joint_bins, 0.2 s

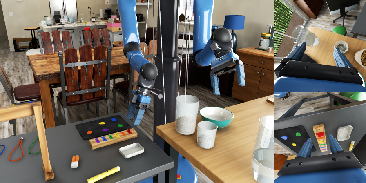R joints -31 21 70 -20 -86 77, 551 -20 82, 26 -25 -93, 71 71 1, 56. L joints 17 5 120 2 -80 127, 566 355 277, 68 18 -71, -37 -75 -55, 94. Torso joints 830. Camera 1447 283 572, -89 -28 -35, -30 95 -1

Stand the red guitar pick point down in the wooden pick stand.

126 127 142 128 115 126 152 128 128 128 128 128 128 255 128
